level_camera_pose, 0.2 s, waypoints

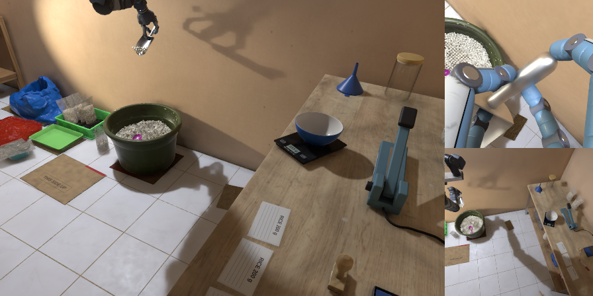R -385 560 1961, 18 86 48, 94 0 -35, 13, tips 0 -15 146, 50 0 146, 1 14 146, -49 0 146. Base. Camera 1410, 2 57 82, 100 -4 0
R404640740518586548594500465013t500500500i500500500m500500500r500500500 B500500500

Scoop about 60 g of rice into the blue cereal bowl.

R404640740518586547594500465001t502521488i462500489m499469478r534500489
